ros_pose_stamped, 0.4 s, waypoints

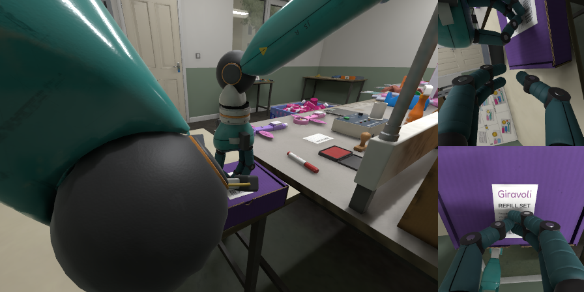R 506 -178 74, 1 -1 -100, 12 -99 1, 0, tips 0 -4 143, 12 3 145, -12 6 146. L 456 -78 135, 81 -23 -55, -50 22 -84, 14, tips 0 16 146, 12 -15 146, -12 -15 147. Base. Head -20 25. Camera 194 -31 324, 85 -31 -42, -34 -94 0
right_pose: {position: {x: 0.5060, y: -0.1784, z: 0.0742}, orientation: {x: 0.998, y: 0.058, z: 0.004, w: 0.004}}
right_gripper: {position: 0.0000}
right_thumb: {thumb_x: 0.0000, thumb_y: -0.0036, thumb_z: 0.1431}
right_index: {index_x: 0.0115, index_y: 0.0033, index_z: 0.1454}
right_middle: {middle_x: -0.0115, middle_y: 0.0064, middle_z: 0.1459}
left_pose: {position: {x: 0.4564, y: -0.0782, z: 0.1353}, orientation: {x: -0.504, y: 0.720, z: -0.370, w: 0.300}}
left_gripper: {position: 0.0142}
left_thumb: {thumb_x: 0.0000, thumb_y: 0.0163, thumb_z: 0.1455}
left_index: {index_x: 0.0115, index_y: -0.0148, index_z: 0.1465}
left_middle: {middle_x: -0.0115, middle_y: -0.0150, middle_z: 0.1471}
base: {forward: 0.0000, left: 0.0000, turn_left: 0.000}
head: {pan: -0.349, tilt: 0.436}

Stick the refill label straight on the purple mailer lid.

right_pose: {position: {x: 0.5062, y: -0.1784, z: 0.0754}, orientation: {x: 0.998, y: 0.058, z: 0.003, w: 0.004}}
right_thumb: {thumb_x: 0.0000, thumb_y: -0.0055, thumb_z: 0.1430}
right_index: {index_x: 0.0115, index_y: 0.0056, index_z: 0.1466}
right_middle: {middle_x: -0.0115, middle_y: 0.0053, middle_z: 0.1460}
left_pose: {position: {x: 0.4569, y: -0.0784, z: 0.1366}, orientation: {x: -0.504, y: 0.720, z: -0.371, w: 0.301}}
left_thumb: {thumb_x: 0.0000, thumb_y: 0.0164, thumb_z: 0.1455}
left_index: {index_x: 0.0115, index_y: -0.0153, index_z: 0.1463}
left_middle: {middle_x: -0.0115, middle_y: -0.0155, middle_z: 0.1470}
base: {forward: 0.0002, left: -0.0001, turn_left: 0.000}
